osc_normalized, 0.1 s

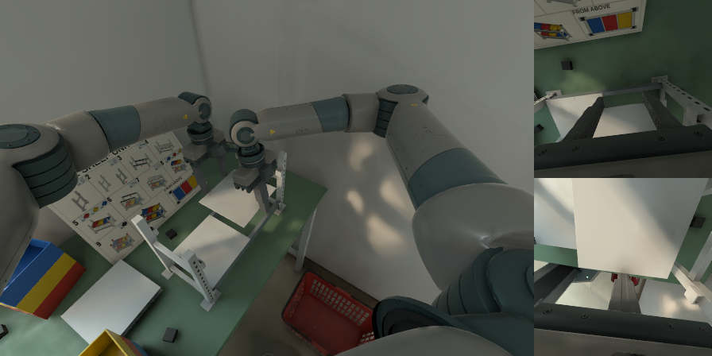R 511 -214 159, -17 -10 -98, 52 -85 0, 0. L 677 -111 159, -6 -3 -100, 53 -85 -1, 81. Base. Head -26 45. Camera 131 -38 699, 64 -31 -71, -44 -90 0

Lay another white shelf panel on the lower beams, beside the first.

[0.009, -0.018, -0.086, 0.000, 0.000, 0.000, 1.00, 0.011, -0.015, -0.087, 0.000, 0.000, 0.000, -0.26, 0.000, 0.000, 0.000, 0.000, 0.000]
